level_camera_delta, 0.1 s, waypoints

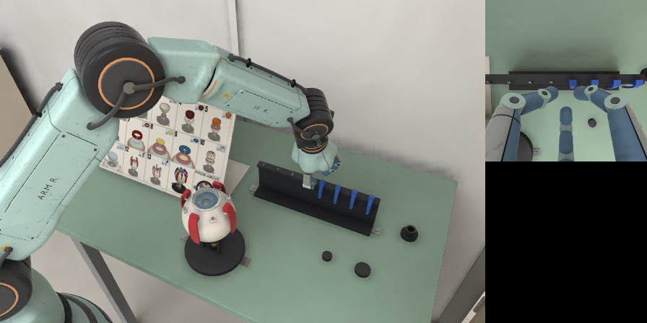R 135 687 660, 16 93 32, 55 19 -81, 26, tips 0 -21 146, 18 10 146, -18 11 147. Base. Camera 1646, -4 70 72, 100 6 0

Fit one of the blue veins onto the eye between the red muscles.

R515516503501498498501t500501500i500500500m500500500 B500500500
